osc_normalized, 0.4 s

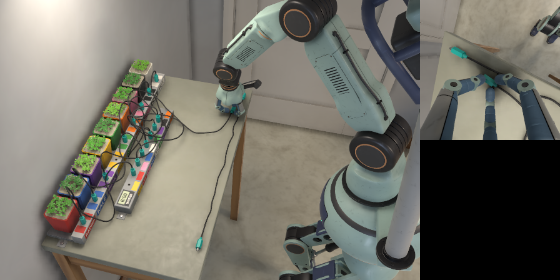R 393 -260 870, -4 -28 -96, 11 95 -28, 21, tips 0 -18 147, 16 10 146, -16 10 146. Base. Camera 214 810 1909, 16 -65 -74, -97 -23 0

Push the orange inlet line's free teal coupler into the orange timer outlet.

[0.001, -0.041, -0.015, 0.031, -0.007, 0.002, 0.70, 0.000, 0.000, 0.000, 0.000, 0.000, 0.000, 0.000, 0.000, 0.000, 0.000, 0.000, 0.000]
